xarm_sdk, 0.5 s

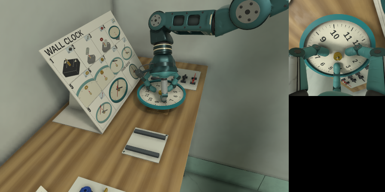R 396 368 905, 3 -2 -100, 98 -19 3, 43, tips 0 -29 136, 26 15 136, -26 15 137. Base. Camera -207 576 1354, 79 -19 -58, -24 -97 -2
arm.set_servo_cartesian([395.7, 368.3, 905.0, 178.0, 0.6, 79.0])
arm.set_gripper_position(245)
arm.move_thumb(0.0, -29.0, 135.9)
arm.move_index(26.2, 15.1, 136.3)
arm.move_middle(-25.5, 14.7, 136.7)
base.move(0.0, 0.0, 0.0)

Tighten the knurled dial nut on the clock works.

arm.set_servo_cartesian([392.5, 370.3, 901.0, 178.9, 0.6, 83.5])
arm.set_gripper_position(269)
arm.move_thumb(0.0, -30.7, 136.9)
arm.move_index(27.9, 16.3, 137.4)
arm.move_middle(-27.4, 15.9, 138.3)
base.move(-0.2, 0.0, 0.0)
